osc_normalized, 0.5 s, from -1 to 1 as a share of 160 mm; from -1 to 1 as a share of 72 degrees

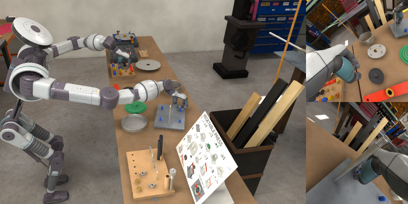R 1077 -258 21, 4 -10 -99, 98 -19 6, 4, tips 21 45 152, 30 67 154, 5 71 153. L 750 221 194, 0 -1 -100, -100 0 0, 16, tips 21 -40 153, 30 -76 154, 6 -77 154. Base. Camera 354 -1709 1107, 27 80 -54, 95 -31 3

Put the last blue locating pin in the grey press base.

[0.001, 0.000, 0.010, 0.000, 0.000, 0.000, 0.73, 0.001, -0.049, 0.002, -0.001, 0.067, 0.006, 0.001, 0.052, 0.007, 0.000, 0.000, 0.000, 0.000, 0.000, 0.000, 0.74, 0.000, 0.000, 0.000, 0.000, 0.000, 0.000, 0.000, 0.000, 0.000, 0.000, 0.000, 0.000]
